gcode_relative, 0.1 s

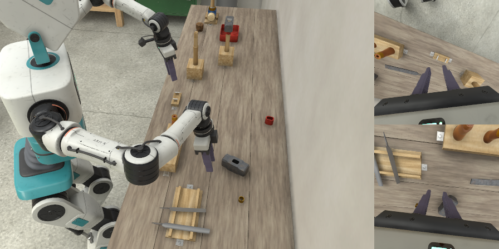R 531 -310 863, 16 -10 -98, 53 85 0, 39. L 543 140 958, 18 0 -98, 1 100 0, 39. Base. Camera 175 -1013 1813, 26 68 -69, 93 -36 0

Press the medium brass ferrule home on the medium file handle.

T1 G91 G1 X12.5 Y-26.3 Z-7.6 A-1.0 B-1.5 C-3.3 S39.1
